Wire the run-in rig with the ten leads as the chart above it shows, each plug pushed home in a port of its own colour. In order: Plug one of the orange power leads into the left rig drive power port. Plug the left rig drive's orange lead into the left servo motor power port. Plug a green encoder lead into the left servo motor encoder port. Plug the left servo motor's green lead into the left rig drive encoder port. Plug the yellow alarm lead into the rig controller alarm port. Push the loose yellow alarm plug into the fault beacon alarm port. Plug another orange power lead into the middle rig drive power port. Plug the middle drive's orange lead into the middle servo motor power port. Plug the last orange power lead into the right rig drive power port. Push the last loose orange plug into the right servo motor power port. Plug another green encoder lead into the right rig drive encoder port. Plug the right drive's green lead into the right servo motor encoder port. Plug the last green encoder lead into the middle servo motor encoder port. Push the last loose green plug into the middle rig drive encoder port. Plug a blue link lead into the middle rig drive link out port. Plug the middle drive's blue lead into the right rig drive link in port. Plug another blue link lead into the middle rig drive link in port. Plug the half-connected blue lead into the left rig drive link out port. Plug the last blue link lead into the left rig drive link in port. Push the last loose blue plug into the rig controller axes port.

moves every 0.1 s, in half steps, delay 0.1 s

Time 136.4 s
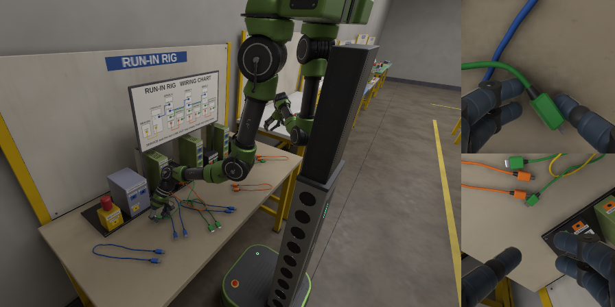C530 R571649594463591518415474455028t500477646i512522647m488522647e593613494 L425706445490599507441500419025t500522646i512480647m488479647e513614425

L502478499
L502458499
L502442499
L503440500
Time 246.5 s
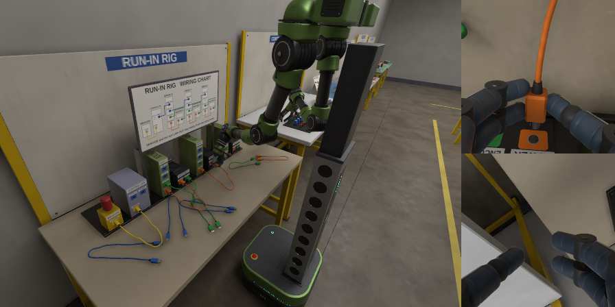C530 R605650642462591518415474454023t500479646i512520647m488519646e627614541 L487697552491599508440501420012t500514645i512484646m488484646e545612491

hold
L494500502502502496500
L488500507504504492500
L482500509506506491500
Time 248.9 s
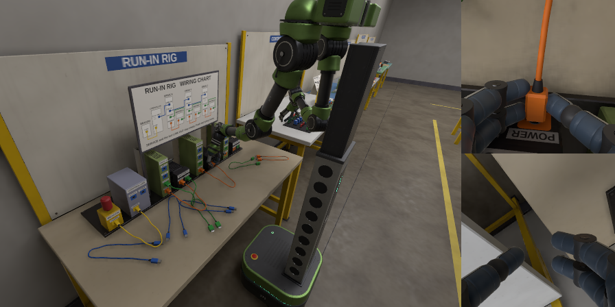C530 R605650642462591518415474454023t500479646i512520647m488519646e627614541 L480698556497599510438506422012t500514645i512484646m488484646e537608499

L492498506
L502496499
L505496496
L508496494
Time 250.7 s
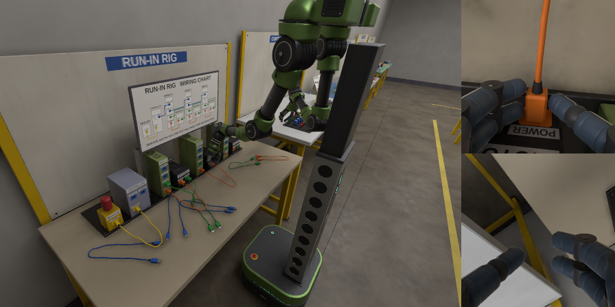C530 R605650642462591518415474454023t500479646i512520647m488519646e627614541 L481697556497599511438507422021t500519645i512480647m488480646e539609497

L503496498i500499500m500499500
L510484493t500502500
L519472486
L536462478t500501500
L556460471500506500500
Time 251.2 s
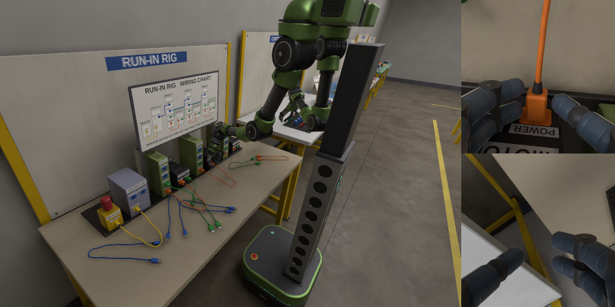C530 R605650642462591518415474454023t500479646i512520647m488519646e627614541 L482695555496599511438507422024t500521645i512480647m488480646e541610494

L577468470500526500500
L593478474498550501500
L602488479497574502500
L605494484495588504500t500503500i500497500m500497500
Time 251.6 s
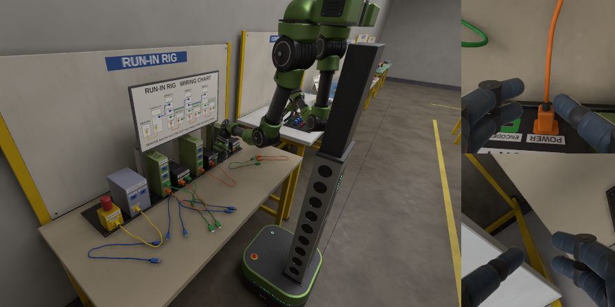C530 R605650642462591518415474454023t500479646i512520647m488519646e627614541 L494690551498599511427506432025t500521645i512480647m488480646e551614482

L604496490495594504500
L605498497497596502500
L603498508498598501500
L601498519500598500500
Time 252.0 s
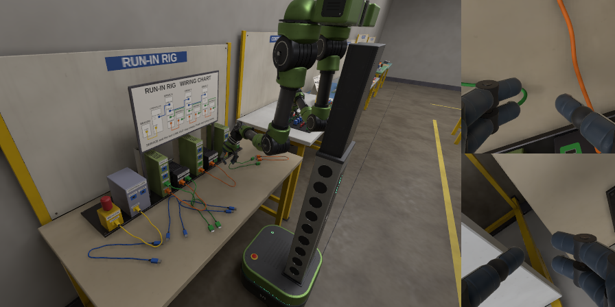C530 R605650642462591518415474454023t500479646i512520647m488519646e627614541 L510690550501600509403503475030t500524645i512477647m488477646e558615470

L598498535500598500500
L595498544502598499500
L591498552503598500500
L589498556504596499500
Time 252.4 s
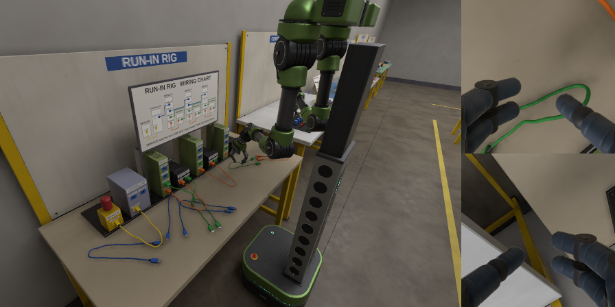C530 R605650642462591518415474454023t500479646i512520647m488519646e627614541 L525690555505600506404503528030t500524645i512477647m488477646e559615465

L588496559506596498500
L587496560506596498500
L587498560508598497500
L587500560508594497500
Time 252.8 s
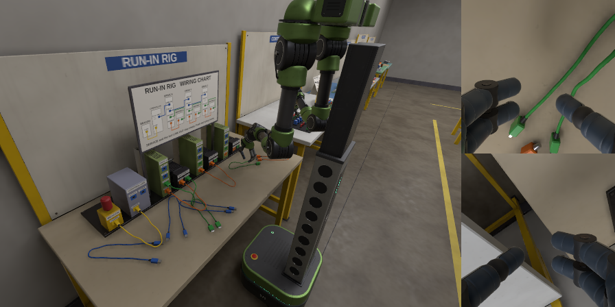C530 R605650642462591518415474454023t500479646i512520647m488519646e627614541 L539689564508600504431502572030t500524645i512477647m488477646e559615466

L587510560506576495500
L586520558505554496500
L566534546505530496500
L543542528
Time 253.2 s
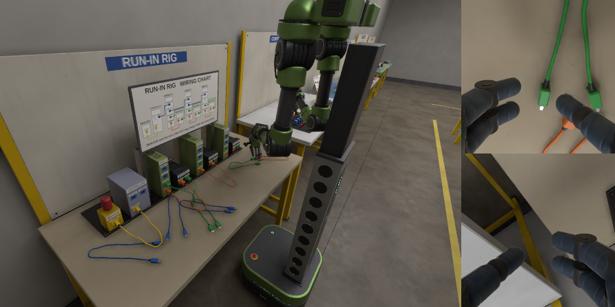C530 R605650642462591518415474454023t500479646i512520647m488519646e627614541 L552691574511599503465501594030t500524645i512477647m488477646e558615473

L521536512
hold
hold
L503502498500500500500
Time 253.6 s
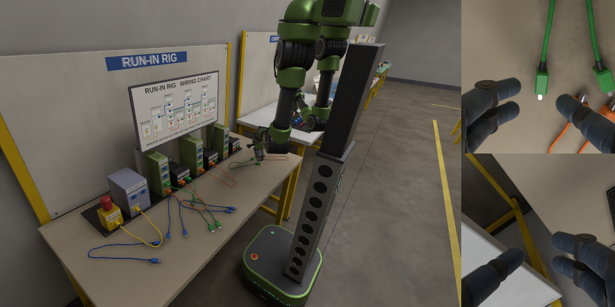C530 R605650642462591518415474454023t500479646i512520647m488519646e627614541 L556696577512599504468500595030t500524645i512477647m488477646e558615475

hold
hold
L496496505500490500500
L492492513500478500500
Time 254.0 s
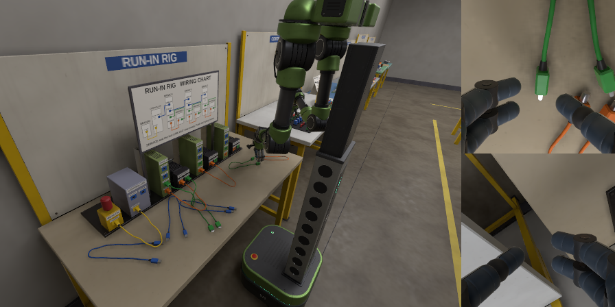C530 R605650642462591518415474454023t500479646i512520647m488519646e627614541 L556697577512599504468500595030t500524645i512477647m488477646e558615476

L486484525500462500500
L483480538500448500500
L477476547500436500500
L473478555500428500500
